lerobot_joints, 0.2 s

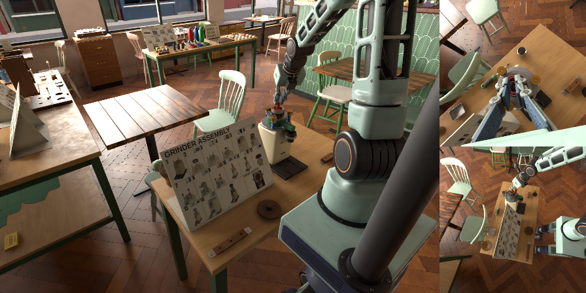R joints 35 15 8 118 -10 17 11, 510 -259 306, 44 -25 -86, -50 -87 0, 12. Torso joints 424. Base. Camera -136 486 734, 68 -46 -57, -58 -82 -3
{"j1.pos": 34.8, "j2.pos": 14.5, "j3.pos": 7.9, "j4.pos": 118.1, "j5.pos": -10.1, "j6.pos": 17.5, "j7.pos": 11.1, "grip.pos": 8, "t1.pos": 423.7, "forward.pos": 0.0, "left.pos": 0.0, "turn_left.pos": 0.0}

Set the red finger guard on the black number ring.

{"j1.pos": 34.5, "j2.pos": 15.1, "j3.pos": 7.5, "j4.pos": 118.2, "j5.pos": -10.5, "j6.pos": 16.7, "j7.pos": 11.4, "grip.pos": 6, "t1.pos": 423.7, "forward.pos": 0.0, "left.pos": 0.1, "turn_left.pos": 0.0}
